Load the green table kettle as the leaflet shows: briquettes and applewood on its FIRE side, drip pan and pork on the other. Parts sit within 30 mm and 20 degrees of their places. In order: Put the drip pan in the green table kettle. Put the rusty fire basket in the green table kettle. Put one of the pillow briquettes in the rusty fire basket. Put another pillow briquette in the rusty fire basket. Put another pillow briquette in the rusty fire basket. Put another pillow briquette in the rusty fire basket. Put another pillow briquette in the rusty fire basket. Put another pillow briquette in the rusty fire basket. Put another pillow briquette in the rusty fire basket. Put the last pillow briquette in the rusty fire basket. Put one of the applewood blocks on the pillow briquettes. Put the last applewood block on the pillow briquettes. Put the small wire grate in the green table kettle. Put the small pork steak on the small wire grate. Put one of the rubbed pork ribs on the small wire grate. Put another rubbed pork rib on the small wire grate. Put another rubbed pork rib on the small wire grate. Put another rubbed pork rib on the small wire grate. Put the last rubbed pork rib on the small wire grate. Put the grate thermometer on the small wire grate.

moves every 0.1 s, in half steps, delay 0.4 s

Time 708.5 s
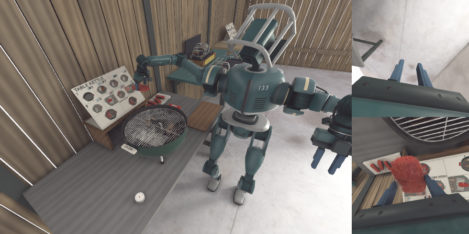C538 R430623500471590533441510420073e502588531 L613620325484595473585500447034e690598347

R526520421499536502500e450508445
R523520426500534500500e452520445
R521518434500532500500e459522449
R518516444500528500500e470510455
R518514448500526500500e480482456
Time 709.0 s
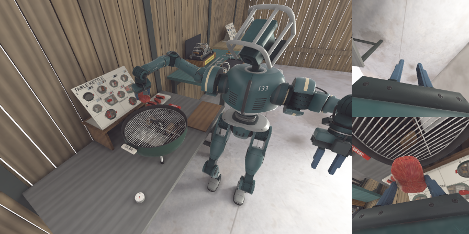C538 R438630476485590541417510446073e488582517 L613620325484595473585500447034e690598347

R521514443499528502500e489446444
R525518430499534502500e493424427
R529520423499538502500e493434418
R532522422497538501500e493458419
R534522423497538501500e492476426
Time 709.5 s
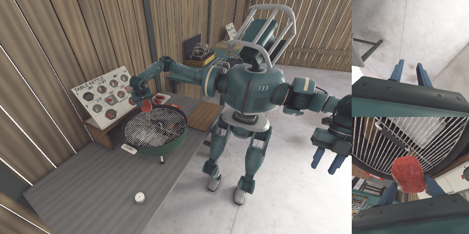C538 R443635460497590544405511472073e478584503 L613620325484595473585500447034e690598347

R535522424498540499500
R534522425500540500500
R536522426499538502500
R538526427499538502500
R539530430497538501500
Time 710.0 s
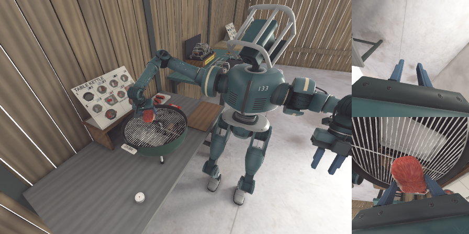C538 R450640443510590542401510502073e476571483 L613620325484595473585500447034e690598347

R534534439498534499500
R530536452500528500500
R519532467499518502500
R511522483499510502500
R504512493
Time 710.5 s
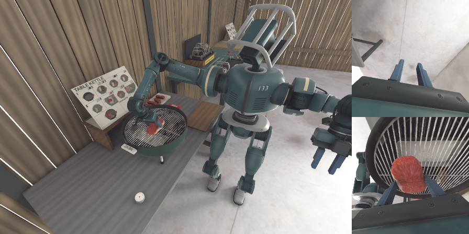C538 R461648422526590535409510541073e475570466 L613620325484595473585500447034e690598347

hold
hold
hold
hold
hold
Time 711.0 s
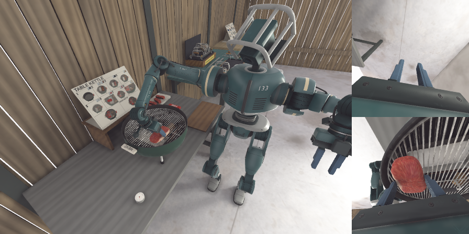C538 R466656414531590531416510554073e474572460 L613620325484595473585500447034e690598347

hold
R501498503
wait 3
R501504503
R502510505
R503518506500502500500
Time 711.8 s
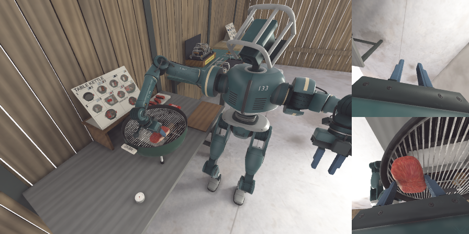C538 R466656415531590531416510554073e474572460 L613620325484595473585500447034e690598347

R502522505
R501524503
R502522501
R501518498
R501512498
R500506500498500499500
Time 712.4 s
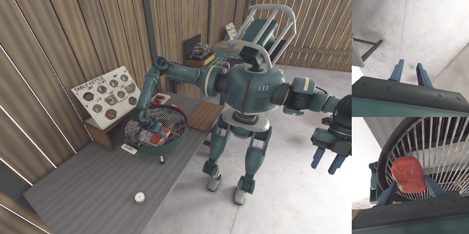C538 R466659416531590530417510555073e474573460 L613620325484595473585500447034e690598347

hold
hold
hold
R498500499500500500500
hold
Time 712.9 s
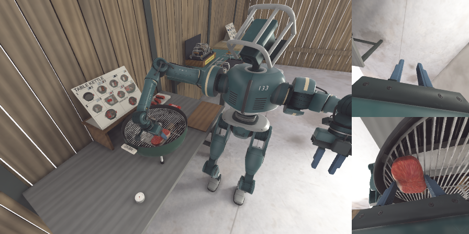C538 R467663416531590530417510554073e473575459 L613620325484595473585500447034e690598347

hold
R500500500
R500500500500500500514
hold
hold
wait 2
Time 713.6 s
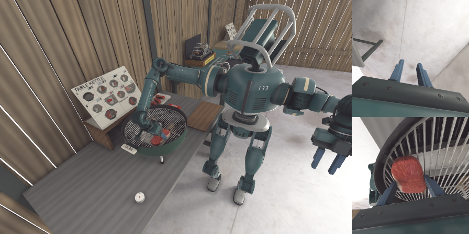C538 R467663416531590530417510555073e473575459 L613620325484595473585500447034e690598347

R502498501
R502492501
R501476507
R499460515498498499500
R495454536497492501500
R489458560496488503493
R485466585496484503500
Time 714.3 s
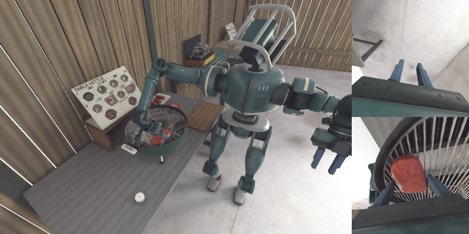C538 R467662416531590530417510554087e473574459 L613620325484595473585500447034e690598347

R484476600496480503493
R486484601496480503500
R485490594498482504493
R485494589499482502500e522524588
R486500592499480502493e535490568
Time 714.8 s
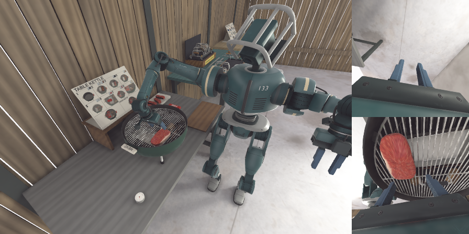C538 R465652428527591530413510547080e475571476 L613620325484595473585500447034e690598347

R486504596498480504500e546466558
R485508603498480504493e554456553
R484510609498480504500
R483510611500480504500
R483510611500478504500
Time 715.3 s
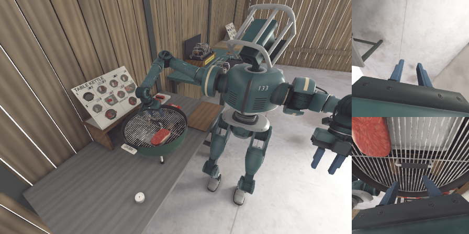C538 R461649453519593531405510530060e480575501 L613620325484595473585500447034e690598347

R483512611501478503500
R484512609499478502500
R484512609498478504497
R484512609500478504500
R483514606502478505500
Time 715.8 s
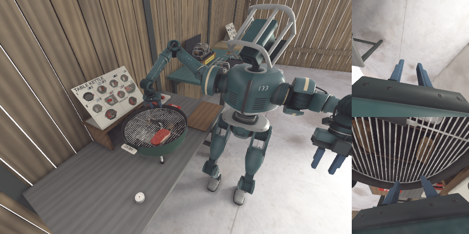C538 R457652481510594532401507511053e495564513 L613620325484595473585500447034e690598347

R483518606503478504500
R483520606503478504500
R485520607503478504500
R484526604503478504500e512510515
R483532602503480504500e503518515
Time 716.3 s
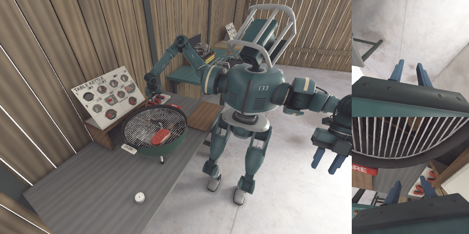C538 R452656510500595532401504491050e507561521 L613620325484595473585500447034e690598347

R484540600503480504500
R486548596503480504500
R487552595504480502500
R485554594504480502500
R483554593504480505500
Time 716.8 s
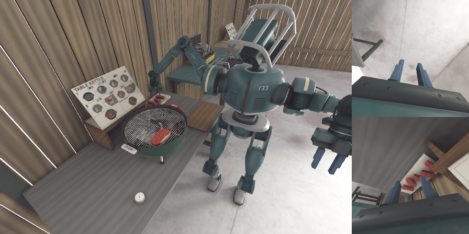C538 R448661535492594533404502473050e512564526 L613620325483595473585500447034e690598347

R485552594504482505500
R486554592505482503500e503582529
R485554589505482503500
R487554577504484502500
R489548560504488502500
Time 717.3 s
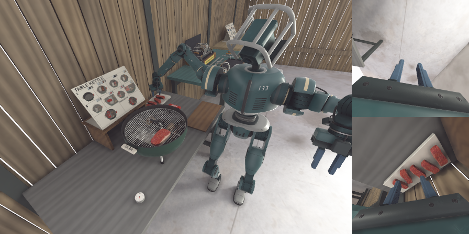C538 R444674561484593533411501455050e510577532 L613620325484595473585500447034e690598347

R492536537503492504500
R495522518501496503500
R497510505
hold
hold
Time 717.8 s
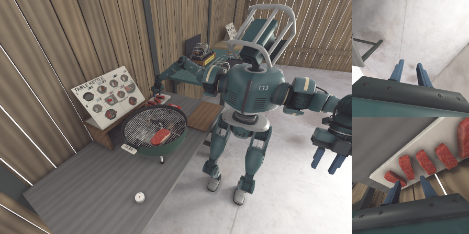C538 R441689586476591534419501441050e510599538 L613620325484595473585500447034e690598347

hold
hold
hold
R499500497
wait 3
R500508500
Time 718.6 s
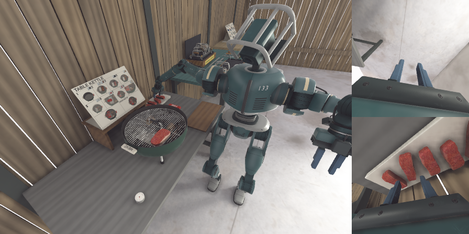C538 R440692588474591534420500439050e510603538 L613620325484595473585500447034e690598347

R500516500500498500500
R499526502e504530500
R499534502500498500500e504542500
R500534500500498500500e505538498
R501528498e501530498
R503524499e501526498
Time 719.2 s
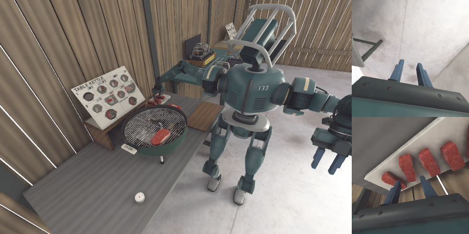C538 R440693588474591534420500439050e510605537 L613620325484595473585500447034e690598347

R501524498e499528497
R500520500e500522496
R500514500500500500493e504520497
R500508500e503516499
R500504500500500500493e503510499
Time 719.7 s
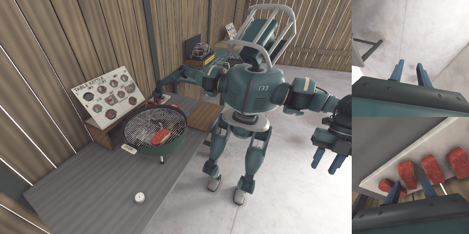C538 R440702588474591533422500438050e510614537 L613620325484595473585500447034e690598347

hold
R500500500500500500493
hold
R498500499500500500493
hold
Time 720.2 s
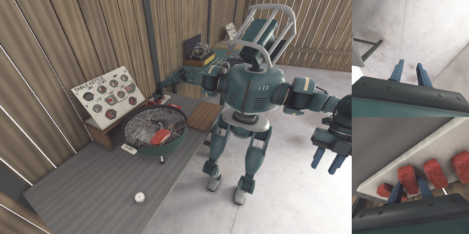C538 R440705588474591533422500438038e511619537 L613620325484595473585500447034e690597347

R500500500500500500493
hold
hold
R500500500
hold
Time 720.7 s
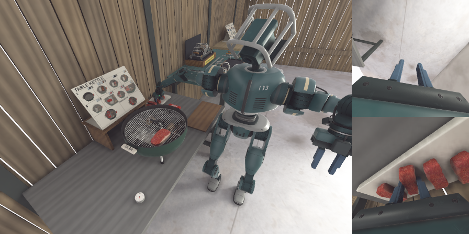C538 R440705588474591533421500438032e511619536 L613620325484595473585500447034e691597347

R500492500
R501482498e511490508
R502462496500502500500e519478515
R501446494500506500500
R504440479500514500500
R507442465500522500500
R512448452500530500500
R512454443500536500500
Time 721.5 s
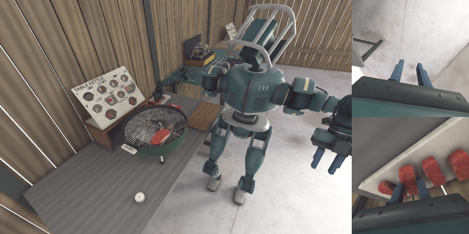C538 R440701588474591534421500438032e513616538 L613620325484595473585500447034e690598347

R513458437500538500500
R514458435498538499500
R513458437498540499500
R513458437500540500500
R511460436500540500500
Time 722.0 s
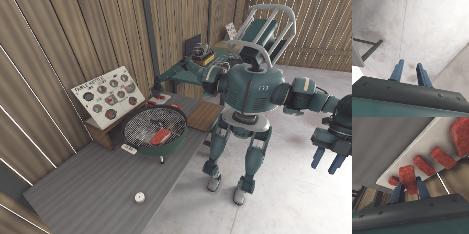C538 R442687578482590539410500457032e514598540 L613620325484595473585500447034e690598347

R511460436500540500500e491480491
R509460435498540499500e489488492
R507458434498540499500e487490491
R506458433501538498500e483492489
R505460435501538498500
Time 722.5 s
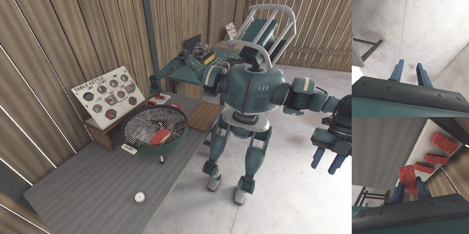C538 R446676560496591542400500492032e512587537 L613620325484595473585500447034e690598347

R505464435500540500500
R503468434498540499500
R500474435498538499500
R499478436500538500500
R498480436500538500500
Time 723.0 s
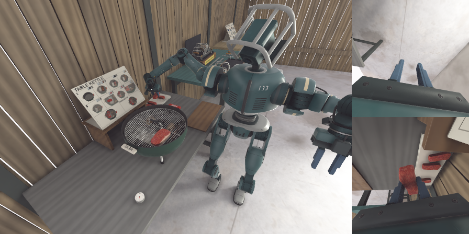C538 R448665543512591541404500528032e509584534 L613620325484595473585500447034e690598347

R496478435501540498500e470518484
R494478434501540498500
R491480435500538500500
R490482436500538500500
R489486435500538500500
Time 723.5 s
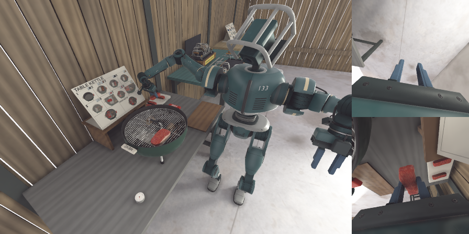C538 R448658525525591533420500560032e502584530 L613620325484595473585500447034e690598347

R487490434500538500500
R485494434500538500500
R482496434500540500500
R480498435500540500500
R480498435500538500500
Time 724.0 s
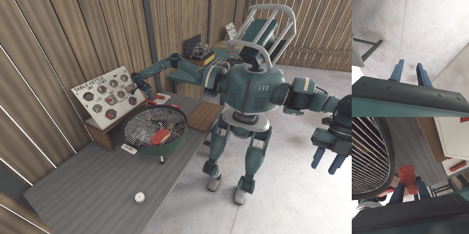C538 R446653508536591522447500585032e494588525 L613620325484595473585500447034e690598347

R480498435500538500500
R478498434500538500500
R475498435500538500500
R474498437500538500500
R474500437500540500500
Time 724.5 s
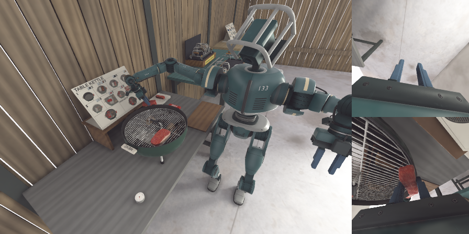C538 R441652490541591508480500598032e486594518 L613620325484595473585500447034e690598347

R473500436500540500500
R471500435499538502500
R470502437499538502500
R472506440500536500500
R475512449500532500500
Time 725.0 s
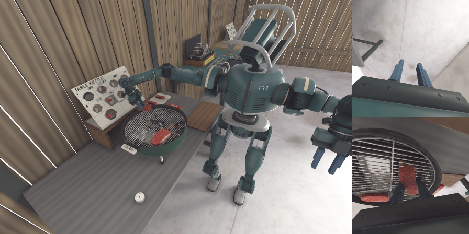C538 R435652473542591493516500599032e479600510 L613620325484595473585500447034e690598347

R480518460500524500500
R487516477500514500500
R496514491500506500500
R499508497
hold
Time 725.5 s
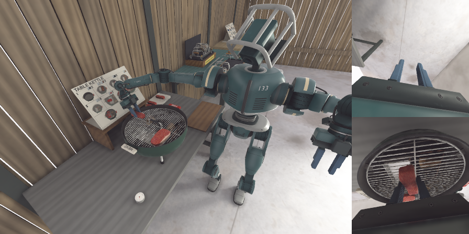C538 R428653458537591480546500589032e475606501 L613620325484595473585500447034e690598347

hold
R499506497
R500514496
R501522494
R502526496
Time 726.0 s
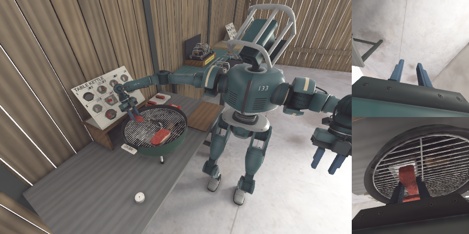C538 R426656453535591477554500584032e474607499 L613620325484595473585500447034e690598347

R501528498500502500500
R500526500
R499522502
R500514500
R500506500
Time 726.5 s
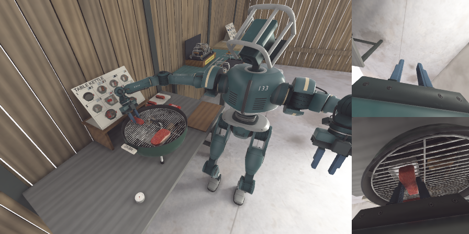C538 R426661452536591477554500584032e474608499 L613620325484595473585500447034e690598347

hold
hold
R500500500
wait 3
R500500500500500500510
hold
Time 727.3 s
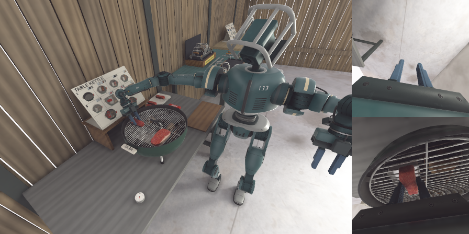C538 R426665452535591477555500584032e474609499 L613620325484595473585500447034e690598347

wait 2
R500498500
R500494500
R500480500
R502460501
R506446510501498503500
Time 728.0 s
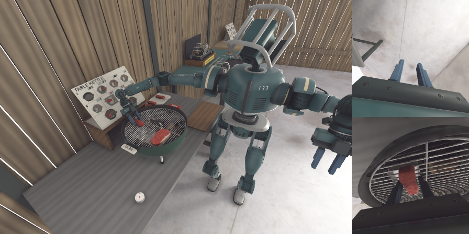C538 R426665452535591477555500584042e474609499 L613620325484595473585500447034e690598347

R514446525502498505500
R524454544504498509503
R537472567506496514500
R548488586507494517500
R551496597506494519500
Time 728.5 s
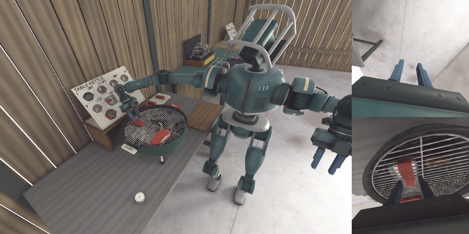C538 R427656454534591477554501584042e474607500 L613620325484595473585500447034e690598347

R546496601506496519500e583438575
R543496604508494520500e586452565
R536498604508494520500
R529498608509494521500
R519496611509494521500
